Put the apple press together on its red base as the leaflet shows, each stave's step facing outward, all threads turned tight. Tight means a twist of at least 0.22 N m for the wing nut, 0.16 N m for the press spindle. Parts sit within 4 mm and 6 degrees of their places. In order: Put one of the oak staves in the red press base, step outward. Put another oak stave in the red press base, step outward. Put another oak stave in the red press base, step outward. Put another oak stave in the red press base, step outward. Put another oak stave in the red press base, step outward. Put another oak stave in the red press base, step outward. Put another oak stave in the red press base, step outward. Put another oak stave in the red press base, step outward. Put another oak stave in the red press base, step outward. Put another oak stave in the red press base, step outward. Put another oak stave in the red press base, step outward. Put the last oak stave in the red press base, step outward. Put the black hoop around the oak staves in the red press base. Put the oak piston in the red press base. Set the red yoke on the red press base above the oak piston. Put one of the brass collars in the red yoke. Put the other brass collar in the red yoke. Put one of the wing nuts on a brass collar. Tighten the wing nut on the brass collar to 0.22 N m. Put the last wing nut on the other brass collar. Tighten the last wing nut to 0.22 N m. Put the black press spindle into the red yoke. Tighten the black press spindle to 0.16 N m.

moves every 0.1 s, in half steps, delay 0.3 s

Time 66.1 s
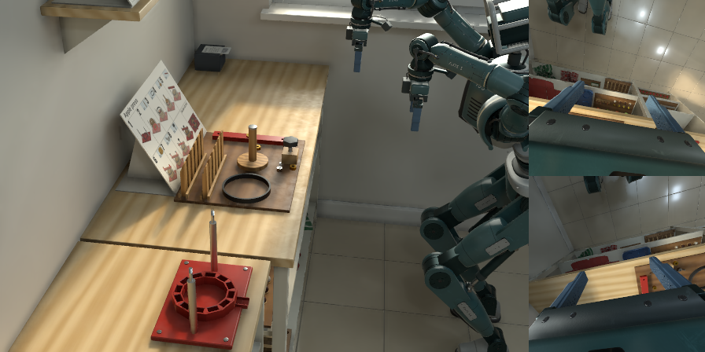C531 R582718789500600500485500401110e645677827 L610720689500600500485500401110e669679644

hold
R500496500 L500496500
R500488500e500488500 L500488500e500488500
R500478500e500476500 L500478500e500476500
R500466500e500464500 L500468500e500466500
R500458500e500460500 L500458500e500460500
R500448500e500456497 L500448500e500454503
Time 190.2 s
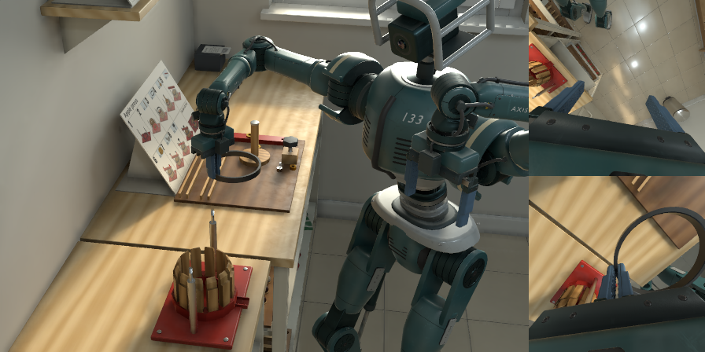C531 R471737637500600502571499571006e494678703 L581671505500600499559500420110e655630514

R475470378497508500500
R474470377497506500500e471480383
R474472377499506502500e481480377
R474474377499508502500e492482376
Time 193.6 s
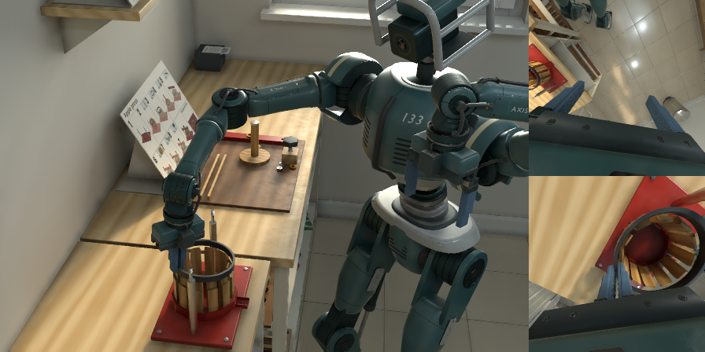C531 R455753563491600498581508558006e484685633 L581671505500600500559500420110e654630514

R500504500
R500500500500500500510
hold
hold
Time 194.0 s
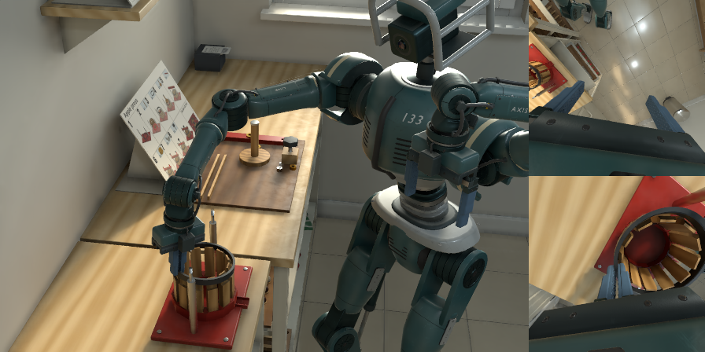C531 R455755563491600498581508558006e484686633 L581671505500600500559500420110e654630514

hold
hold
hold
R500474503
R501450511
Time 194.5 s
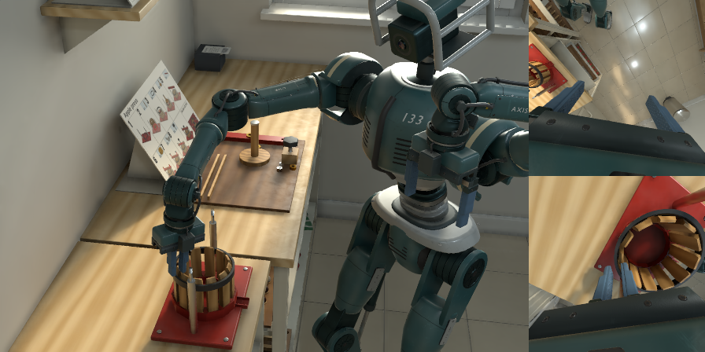C531 R455755563491600498581508558016e484686633 L581671505500600500559500420110e654630514

R502446540
R505464572501500498528
R507480606
R511492627500500497500
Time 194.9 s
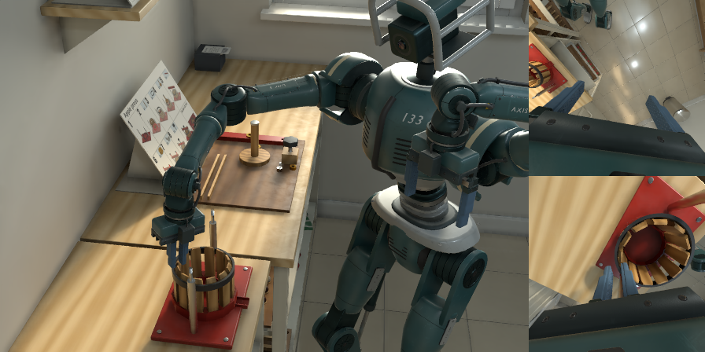C531 R456747567491600498581508558016e483681638 L581671505500600500559500420110e654630514

R513496638
R512496640
R512496640502500497500e524490629
R513496638
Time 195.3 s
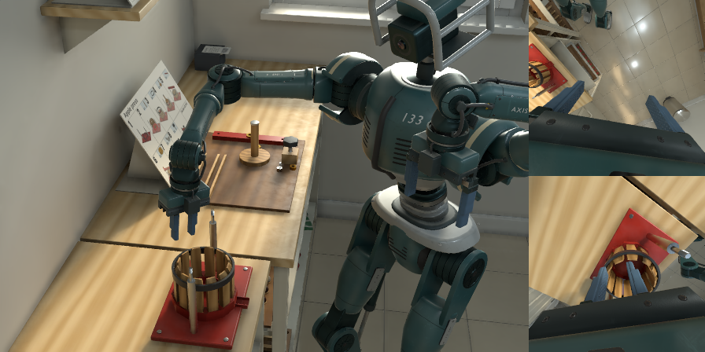C531 R458744591492600498581508558043e480679664 L581671505500600500559500420110e654630514

R513496638501500496500
R512496640
R512496640502500497500
R513496638
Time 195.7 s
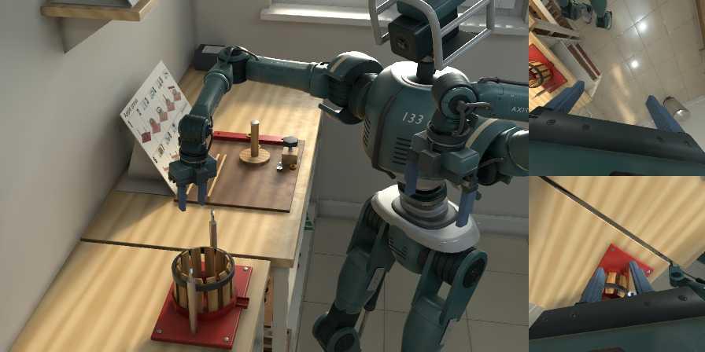C531 R461743621494600498581506558044e488678692 L581671505500600500559500420110e655630514

R511496637
R511494637501500498500
R511494637501500496500
R511496637e595514560
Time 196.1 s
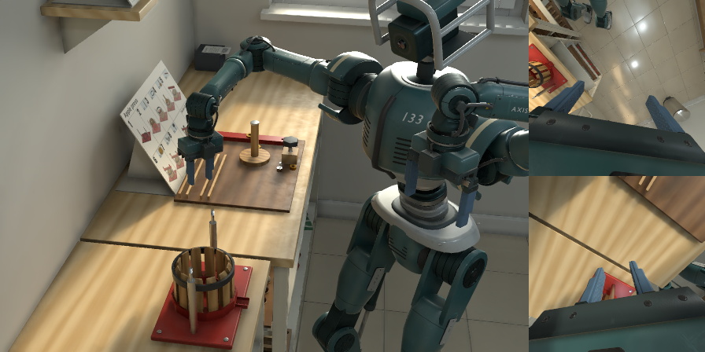C531 R464742650495600499581505558044e504680715 L581671505500600500559500420110e655630514

R511496637e594516552
R512496635501500498500e591516542
R513496638
R513496638502500497500
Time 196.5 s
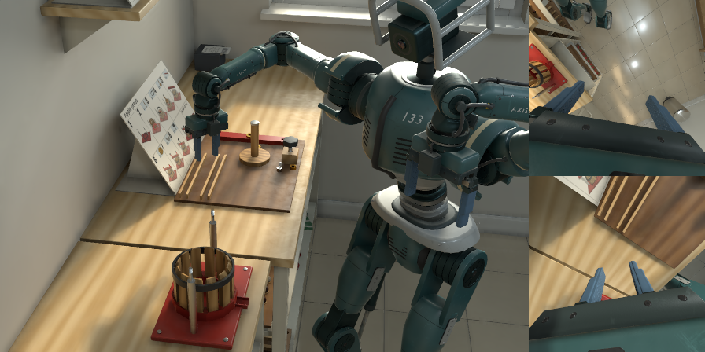C531 R466741679497600499581504558044e525683729 L581671505500600500559500420110e655630514

R520494636
R530494631e567508514
R551494624501500498500e574510511
R569496613501500498500e587504508
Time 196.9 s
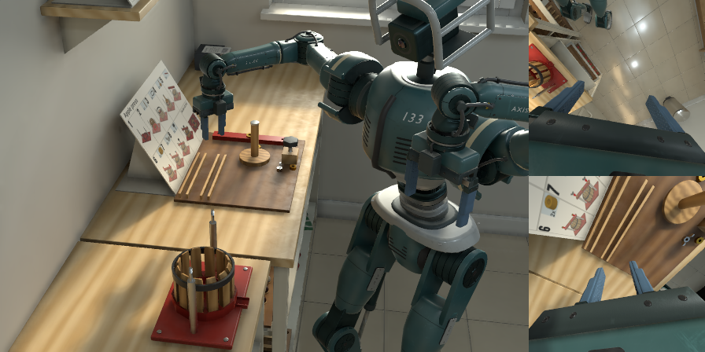C531 R470740708498600499581502559044e541684734 L581671505500600500559500420110e655630514

R589496601e593500503
R597498587501500498500e595500497
R586510568e580500494
R565524550501500498500e562504492
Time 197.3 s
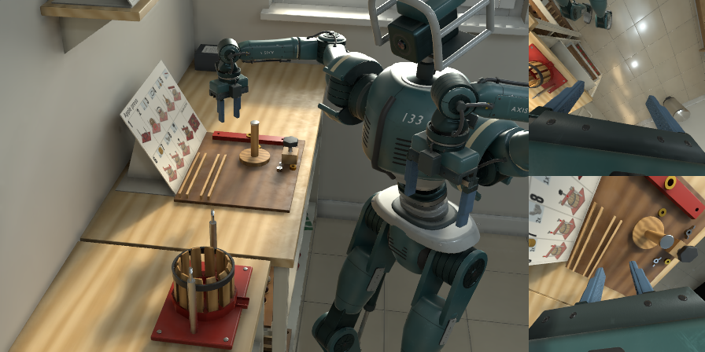C531 R484739733499600499581501559044e559685736 L581671505500600500559500419110e655630514

R537538528e529508495
R514544511e510510497
R502532504e501510498
hold
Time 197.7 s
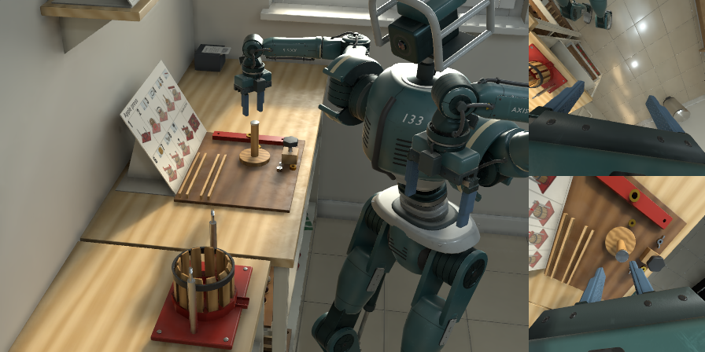C531 R498744744500600500581500559044e572686734 L581671505500600500559500420110e654630514

R500502500
hold
hold
R498518506502500497500
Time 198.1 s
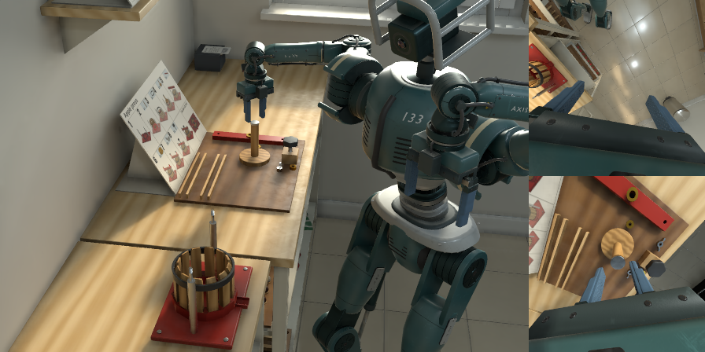C531 R499748744500600500581500559044e573687734 L581671505500600500559500420110e655630514

R497536510
R497548508502500497500
R499550502e493518500
R500546500e497522498
R502538501502502501460
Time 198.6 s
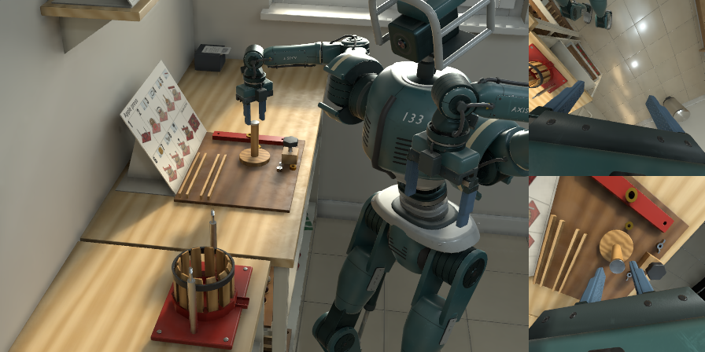C531 R498753745502600501581498559044e570688735 L581671505500600500559500420110e655630514

R500524500502500501460
R500512500500500500460
R500502500499500502467
hold
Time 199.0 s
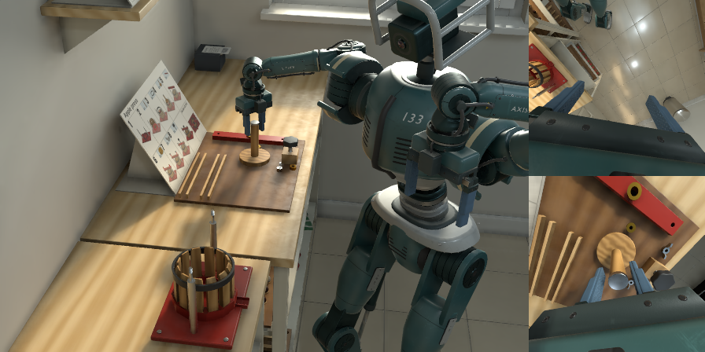C531 R498762746502600502581497558038e570691734 L581671505500600500559500420110e655630514

R500500500500500500500
hold
hold
hold
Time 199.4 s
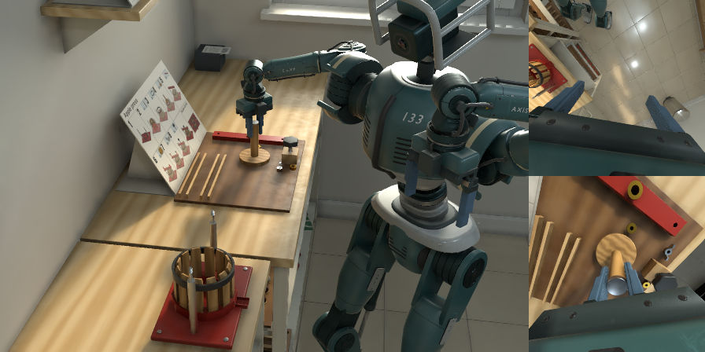C531 R498763746501600502581498558027e570692734 L581671505500600500559500420110e655630514

R498474496
R496448489
R488440463e500482503
R479448431e488492503
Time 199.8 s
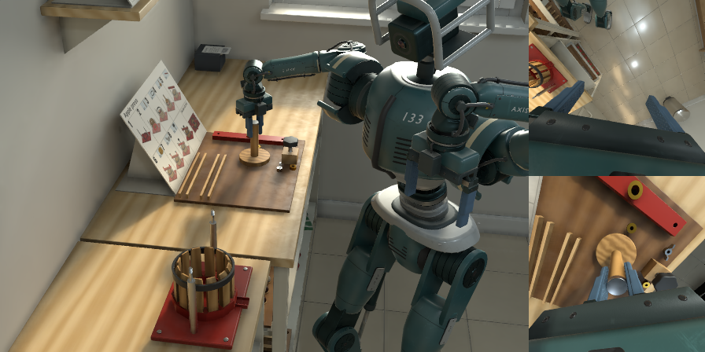C531 R498761745502600502581498558027e570691734 L581671505500600500559500420110e655630514

R470458401e469496504
R463466384e458496506
R459470376e441498505
R459470376e428500503
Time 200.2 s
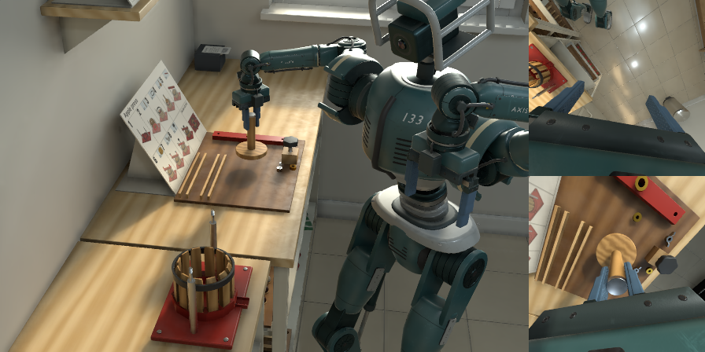C531 R494750732502600502581498558027e568688735 L581671505500600500559500420110e655630514

R460470374497500500500
R460470374
R460470374
R459470376e390490476
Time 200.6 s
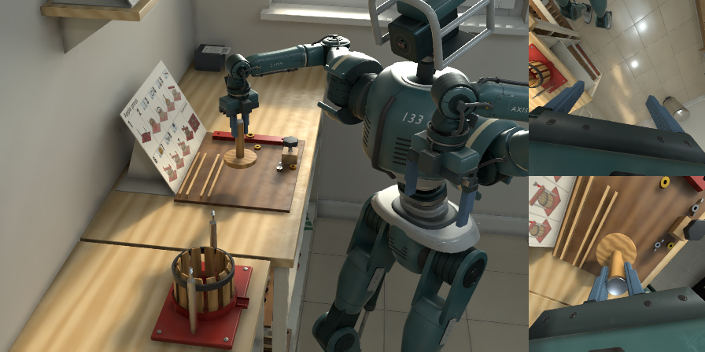C531 R485743706501600502581498558027e553687736 L581671505500600500559500420110e655630514

R460470374e386490465
R460470374
R460470374499500502500
R459470376
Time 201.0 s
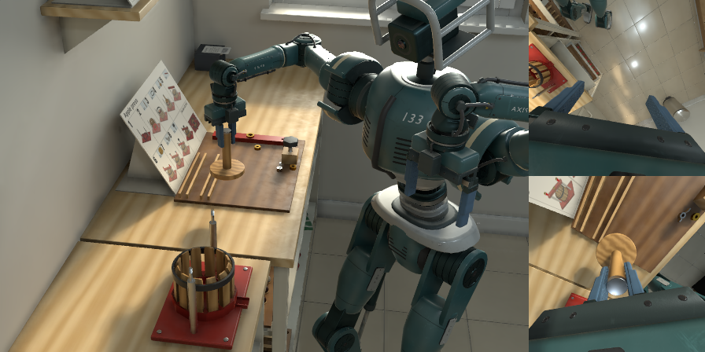C531 R477737679502600501581498558027e529685731 L581671505500600500559500420110e655630514

R459470376
R459470376
R460470374e414468402
R460468374
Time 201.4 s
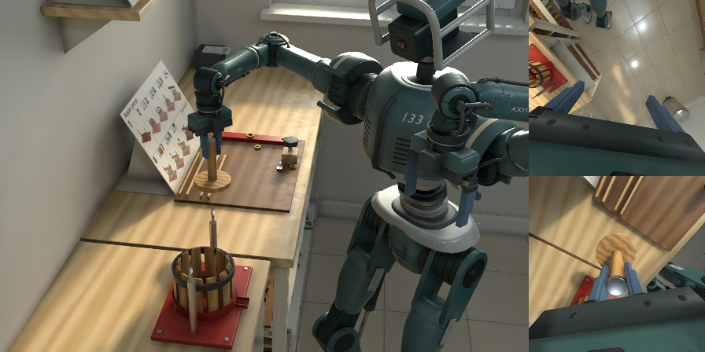C531 R468731653501600501581498558027e506679716 L581671505500600500559500420110e655630514

R460468374
R465470375
R476470373
R490470372
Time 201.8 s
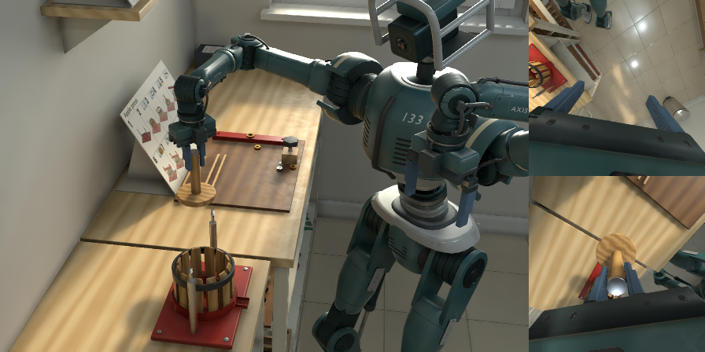C531 R459724626501600501581498558027e489673694 L581671505500600500559500420110e655630514

R514470373499498502500
R535472376e490478394
R550478382498500503500e498478403
R556492394e504486412
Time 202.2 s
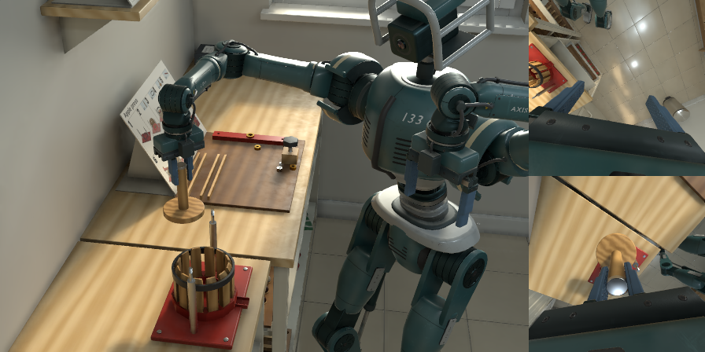C531 R457718599501600501581498558027e481669668 L581671505500600500559500420110e655630514

R548522418
R533550444
R516560472
R506552492
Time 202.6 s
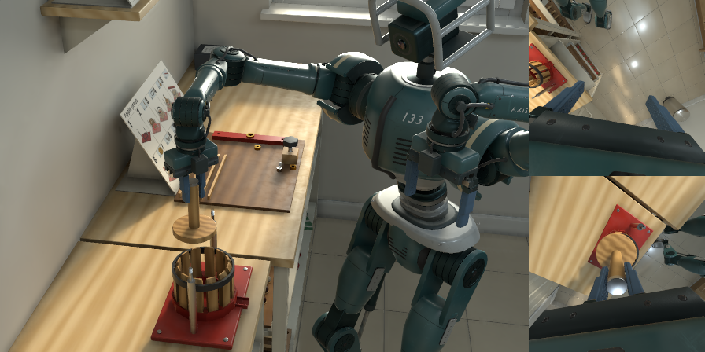C531 R468717576500600501581500558027e482666650 L581671505500600500559500420110e655630514

R503532500
R500512500
hold
hold
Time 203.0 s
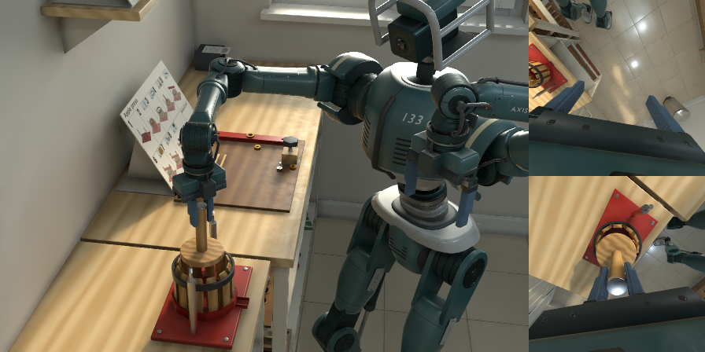C531 R470728573500600500581500558027e481671647 L581671505500600500559500420110e654630514

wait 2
R500520503501500498500
R501546506502500497500
R501572506
R500582500
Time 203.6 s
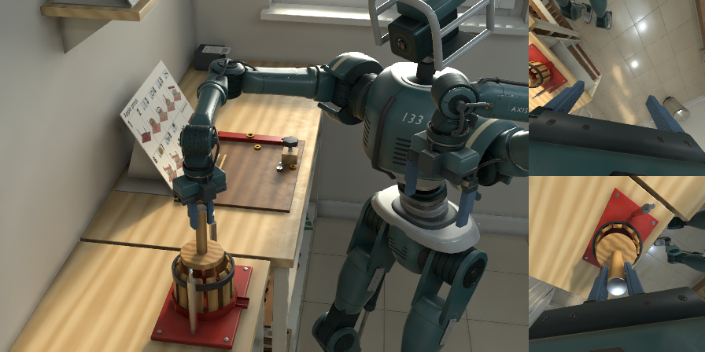C531 R470729573500600500581500558027e481672646 L581671505500600500559500420110e655630514

R500590500
R503590500
R502574501
R500554500
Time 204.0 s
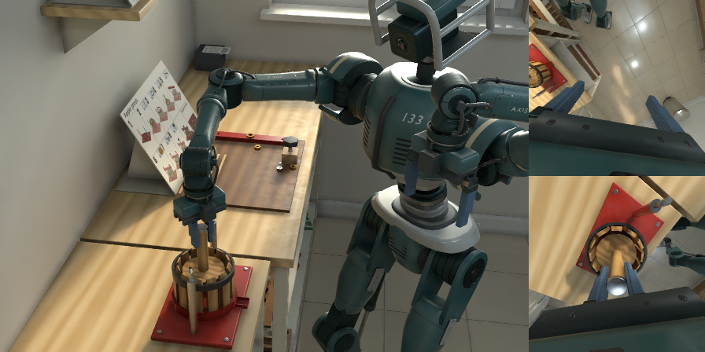C531 R470746573501600501581498558027e481680645 L581671505500600500559500420110e655630514

R500536500
R500526500500500500517
R500512500
R500504500
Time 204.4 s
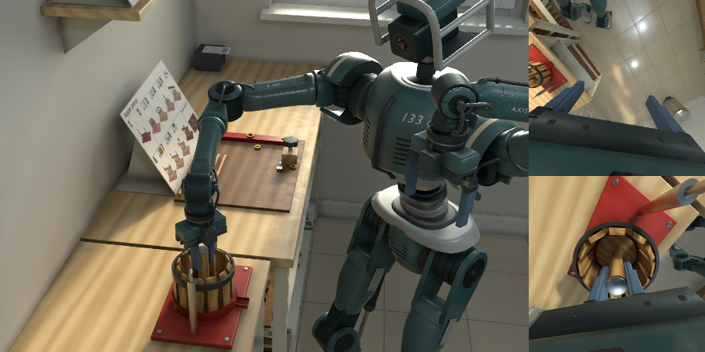C531 R470759573501600501581498558027e481686644 L581671505500600500559500420110e655630514

hold
hold
hold
R500470500
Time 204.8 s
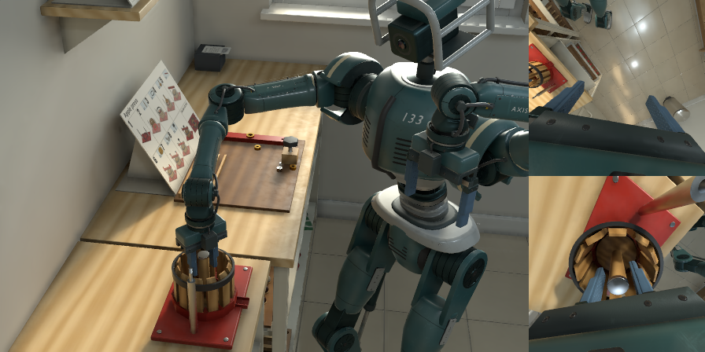C531 R470761573501600501581498558044e482687644 L581671505500600500559500420110e655630514

R502436501
R500402507e494446518
R503386520502498501500
R505392546502494501500
R507418576500490500500
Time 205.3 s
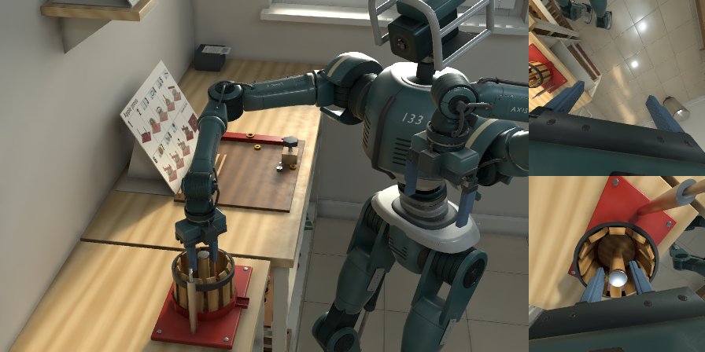C531 R470752574501600501581498558044e481681646 L581671505500600500559500420110e655630514

R510456606500488500500
R514490627501486498512
R515514635501486498500
R515524635501486498500
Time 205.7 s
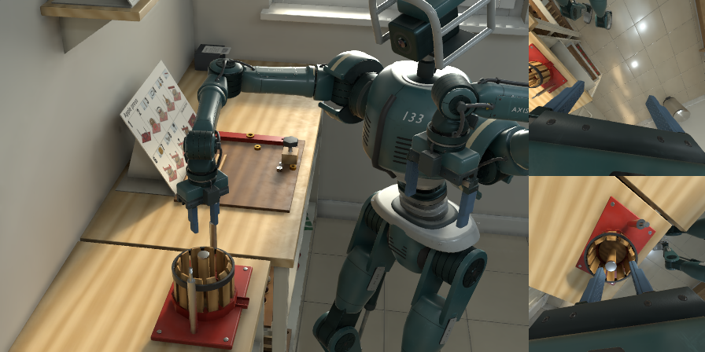C531 R471732585500600501578499562044e480672662 L581671505500600500559500420110e655630514

R517530636501486498500
R516530638501486498500
R516530638500484500500
R515528635500484500500
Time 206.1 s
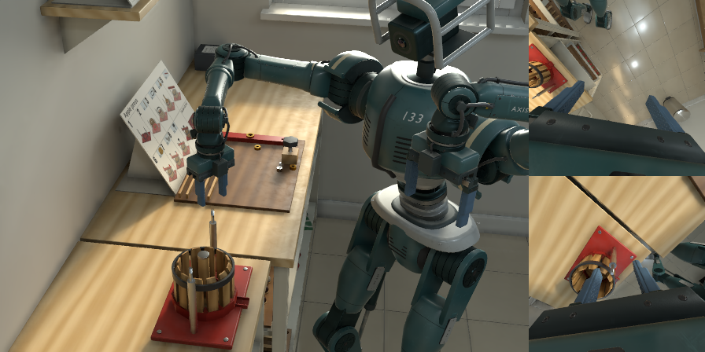C531 R475734613500600501571499570056e487675690 L581671505500600500559500420110e655630514

R516528633501486498500
R516526633501486498500e607520594
R515526635502486501500e617522584
R515526635502486501500e619520571
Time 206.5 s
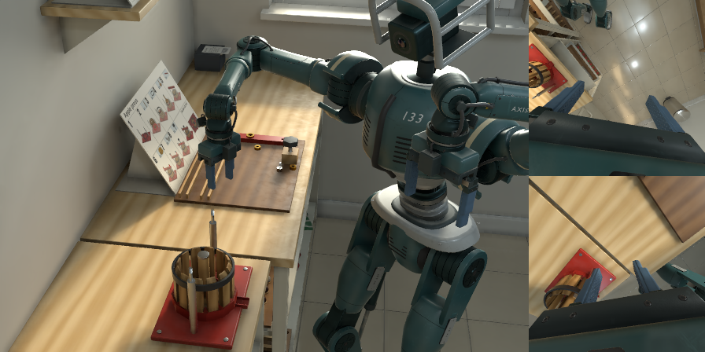C531 R478740642500600500563500578056e504679715 L581671505500600500559500420110e655630514

R515526632500486500500e619516555
R515528632501484498500
R515528632501484498500
R515526635500486500500
